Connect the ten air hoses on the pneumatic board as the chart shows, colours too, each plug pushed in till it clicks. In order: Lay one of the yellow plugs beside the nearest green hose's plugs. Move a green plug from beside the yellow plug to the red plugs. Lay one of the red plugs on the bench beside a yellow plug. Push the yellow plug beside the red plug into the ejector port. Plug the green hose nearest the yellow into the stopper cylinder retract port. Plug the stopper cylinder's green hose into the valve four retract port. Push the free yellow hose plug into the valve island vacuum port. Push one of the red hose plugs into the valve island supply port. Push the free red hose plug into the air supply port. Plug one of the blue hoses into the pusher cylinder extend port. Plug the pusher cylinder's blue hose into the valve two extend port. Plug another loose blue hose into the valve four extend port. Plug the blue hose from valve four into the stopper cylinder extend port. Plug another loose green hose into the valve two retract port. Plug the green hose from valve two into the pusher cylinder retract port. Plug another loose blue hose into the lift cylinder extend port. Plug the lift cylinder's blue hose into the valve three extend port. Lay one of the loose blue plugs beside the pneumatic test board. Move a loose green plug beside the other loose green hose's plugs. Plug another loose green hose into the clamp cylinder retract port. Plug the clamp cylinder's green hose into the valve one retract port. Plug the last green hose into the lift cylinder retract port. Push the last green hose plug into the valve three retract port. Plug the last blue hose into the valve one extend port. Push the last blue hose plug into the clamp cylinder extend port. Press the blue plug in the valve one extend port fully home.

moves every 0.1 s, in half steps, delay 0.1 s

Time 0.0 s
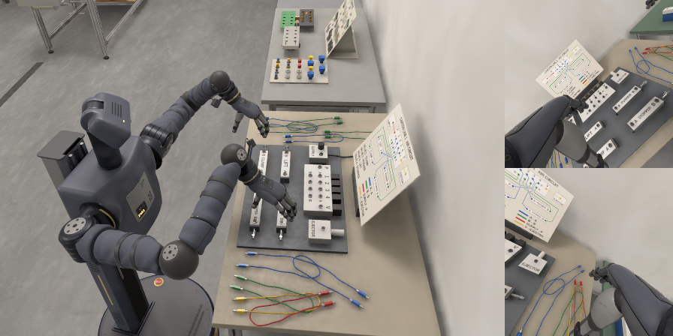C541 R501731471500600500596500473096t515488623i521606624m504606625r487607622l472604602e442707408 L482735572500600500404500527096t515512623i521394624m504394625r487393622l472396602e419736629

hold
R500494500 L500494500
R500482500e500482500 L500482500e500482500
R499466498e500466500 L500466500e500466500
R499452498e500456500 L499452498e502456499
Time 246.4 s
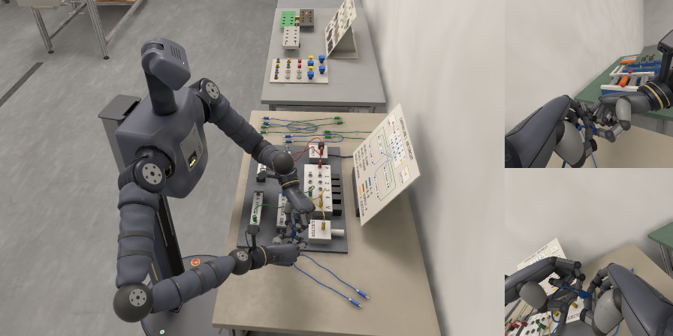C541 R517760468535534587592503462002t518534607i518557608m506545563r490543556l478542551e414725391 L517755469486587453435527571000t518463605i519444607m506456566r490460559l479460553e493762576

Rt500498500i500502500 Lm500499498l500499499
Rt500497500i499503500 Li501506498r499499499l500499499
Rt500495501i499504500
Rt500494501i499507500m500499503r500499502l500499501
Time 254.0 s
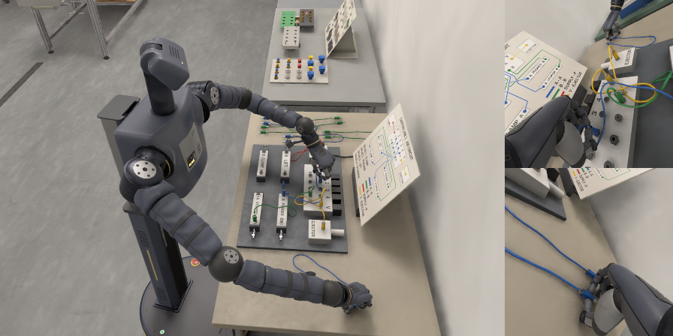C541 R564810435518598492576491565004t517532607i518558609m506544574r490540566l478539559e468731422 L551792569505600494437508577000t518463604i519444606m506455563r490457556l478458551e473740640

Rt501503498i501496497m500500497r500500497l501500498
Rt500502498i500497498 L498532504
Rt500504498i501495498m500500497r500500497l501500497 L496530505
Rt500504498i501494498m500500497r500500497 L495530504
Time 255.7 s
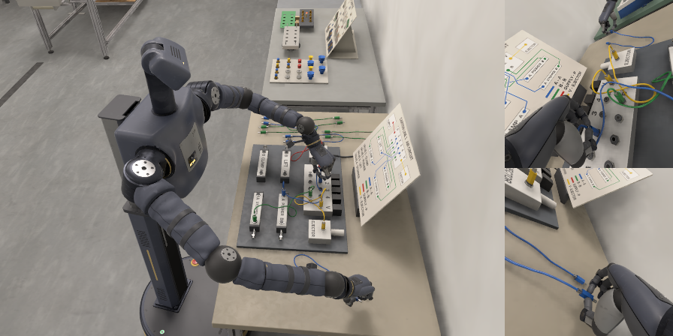C541 R565799435518598492576491565002t518534606i519557609m507545563r490542557l478542551e467723416 L551792569504600495437506578000t518463605i519444607m506455563r490457556l478458551e474740640

R500498500
R496480501501502502500 Lt501497499i501503498m500500502r500501502l500501501
R490458503502504503500 L500500500t500501500i500499500m500503504r500502506l501502506
R472436509509510506500e480438457 L500496500t499510501i498487500m500501506r500503507l501502505
R450426513514518509500 L500492500t499510502i499494501m500500507r500501507
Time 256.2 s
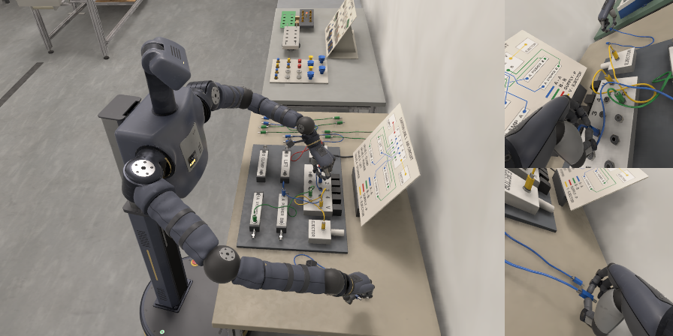C541 R564795436517598493577492564002t518534606i519557609m507545563r490542556l478542551e466719413 L551792569504600495437506578000t518463605i519444607m506456565r490459558l478460553e474740640

R429428516522526513500 L499486498t499511501i498489500m500499508l500500502
R416436521529530515500 L497482500t499513501i498486500r500500502
R410444523532532516500e437430450 L500478500t498516508i498479511m500500502r500500502l500500502
R408448525534534515500e435432461 L500472500t498517515i498484516
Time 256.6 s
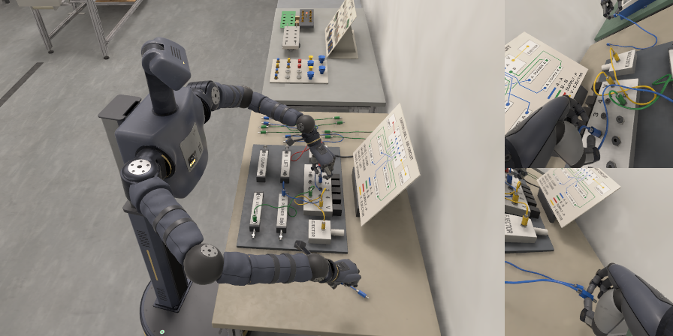C541 R552782439510599503586490550002t518534606i519557609m507545563r490542556l478542551e456702401 L551790568504600495437506578015t517475607i517433608m506457573r490460565l479461557e474739641

R412452529537534512500e429458463 L500468500t499514514l500500502
R419456532540532510500e423484465 L500464500i500496505
R431464532542530509500e423508468 L500458500
R444472532540530507500e433522475 L500456500
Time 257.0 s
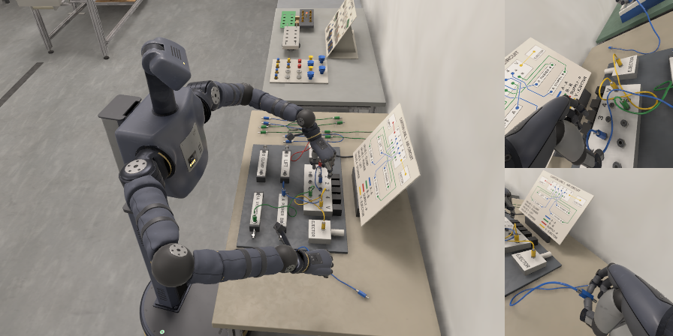C541 R530769447505595531597488521002t518534606i519557609m507545563r490542556l478542551e441692393 L551782569504600495437506578046t515496623i515412624m506457574r490460566l478461559e475736642

R458480534539528505500 L500452500l501500500
R468484537542526506500 L498450491
R476488538544526505500 L483444448494500502500
R481490537544528505500 L467440397489500506500
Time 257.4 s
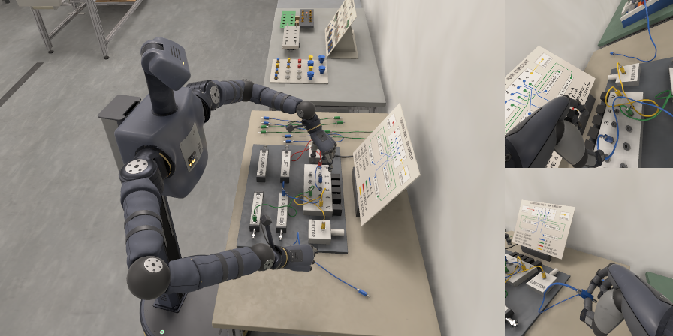C541 R521764454510584553599489499002t518534606i519557609m507545563r490542556l478542551e428698389 L551774568504600495437506578047t515496624i515411624m506457574r490460566l479461559e477732643

R484492535542526503500 L460452377488500507500
R489492531541524501500 L461468379488500507500t500499498i500502496
R490494530538524501500 L460476382488500507500t500493493i501512484
R491496527533522500500 L460478385488500507500t501488484i501511484
